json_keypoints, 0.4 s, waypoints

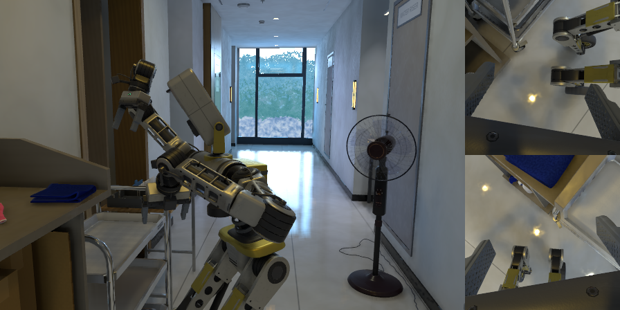R 343 -95 1212, 41 11 -91, 27 -96 0, 110. L 309 189 974, -7 -54 -84, -99 14 -1, 99. Base. Camera 649 1191 1312, -48 -86 -15, -87 49 0
{"right": {"points": [294.5, -108.6, 1321.1, 325.8, -32.3, 1212.3, 361.0, -157.4, 1212.3]}, "left": {"points": [318.0, 253.9, 1074.6, 250.6, 197.5, 973.5, 368.4, 180.9, 974.2]}, "base": [0.0, 0.0, 0.000]}

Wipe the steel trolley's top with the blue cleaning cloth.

{"right": {"points": [294.6, -107.4, 1321.0, 325.9, -31.2, 1212.2, 361.0, -156.4, 1212.3]}, "left": {"points": [317.5, 254.2, 1074.7, 250.3, 197.8, 973.5, 368.1, 181.3, 974.4]}, "base": [17.0, -0.5, -0.099]}
